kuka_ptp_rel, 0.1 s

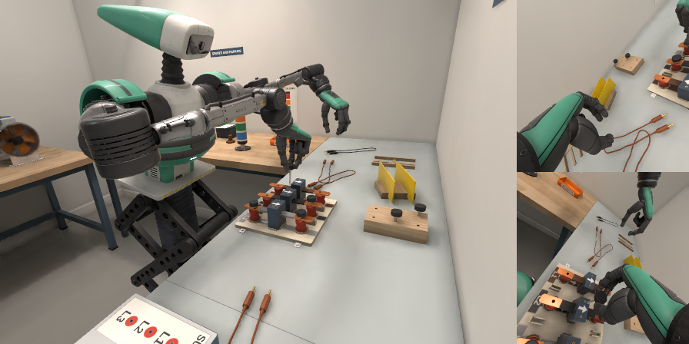R joints 101 36 -85 115 93 -58 -1, 415 46 952, 0 -1 -100, 19 98 -1, 18, tips 15 30 124, 24 63 125, 6 63 125, -10 42 56, -22 42 51. L joints 112 93 -88 122 90 -65 11, 462 332 992, 0 0 -100, -94 34 0, 32, tips 15 -24 125, 23 -70 125, 6 -70 125, -10 -40 66, -22 -39 59. Torso joints 201. Base. Camera 701 -630 1216, -47 81 -36, 88 48 -6

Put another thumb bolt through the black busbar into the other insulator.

R: PTP_REL {A1 -0.73, A2 0.97, A3 0.39, A4 2.45, A5 0.79, A6 -0.41, A7 -1.42}
R: GRIP(2.8)
L: PTP_REL {A1 -0.01, A2 -0.09, A3 -0.01, A4 -0.10, A5 0.00, A6 0.00, A7 -0.01}
L: GRIP(31.0)
